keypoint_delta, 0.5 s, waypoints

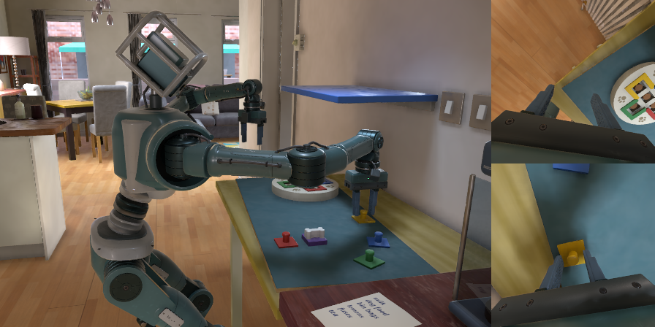R 347 419 1100, 0 100 0, -98 0 -18, 39. L 25 299 1561, 0 100 0, 74 0 -67, 70. Base. Camera 459, 0 24 97, 100 0 0

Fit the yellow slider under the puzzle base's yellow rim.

R500503500474501495527500505 L500500500 B500500500
